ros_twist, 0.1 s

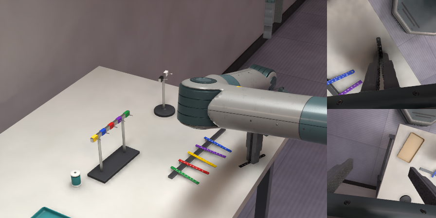R 500 -399 278, 0 0 -100, 0 100 0, 128. L 450 -51 12, 0 0 -100, -85 53 0, 8. Camera 175 1225 969, 34 -78 -52, -92 -39 -1

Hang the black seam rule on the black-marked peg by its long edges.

right_twist: {linear: {x: 0.000, y: 0.000, z: 0.000}, angular: {x: 0.00, y: 0.00, z: 0.00}}
right_gripper: {position: 0.128}
left_twist: {linear: {x: 0.001, y: 0.000, z: 0.039}, angular: {x: 0.00, y: 0.00, z: 0.00}}
left_gripper: {position: 0.000}
